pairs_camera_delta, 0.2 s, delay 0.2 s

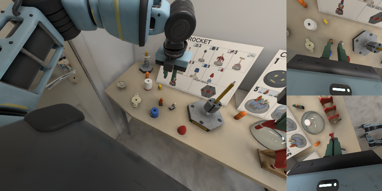R 410 85 280, 19 76 62, -66 57 -49, 3. L 114 -84 417, 12 46 88, 87 37 -32, 22. Base. Camera 442, 0 -66 -75

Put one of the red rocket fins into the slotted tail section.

R: position x=-12 y=-9 z=+14 rotation rx=+0.3 ry=+23.3 rz=+26.8 grip=-2 | L: position x=+0 y=+0 z=+0
